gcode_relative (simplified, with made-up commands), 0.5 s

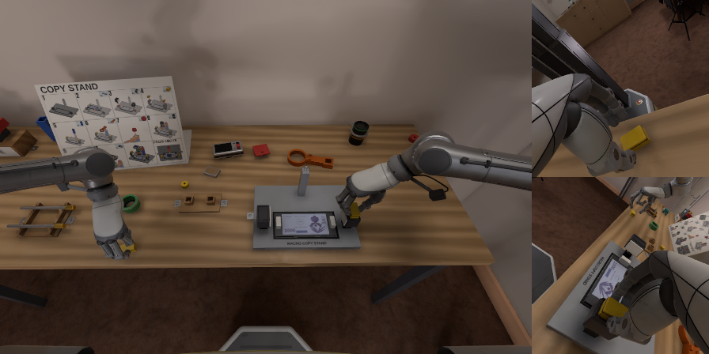R 466 -241 111, -2 2 -100, -2 100 2, 18, tips 16 34 134, 26 68 135, 8 69 134, -11 46 60. L 396 393 46, 0 -1 -100, 95 31 -1, 43, tips 14 -21 134, 26 -81 135, 7 -80 135, -11 -43 71. Base. Head 0 52. Camera 129 1 676, 62 0 -79, 0 -100 0

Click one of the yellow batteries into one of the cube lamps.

T1 G91 G1 X0.3 Y-0.7 Z-8.4 A0.0 B0.0 C0.0 S3.2
T1 M100 (thumb) 4.0 0.8 -1.2
T2 G91 G1 X0.0 Y0.0 Z0.0 A0.0 B0.0 C0.0 S43.4
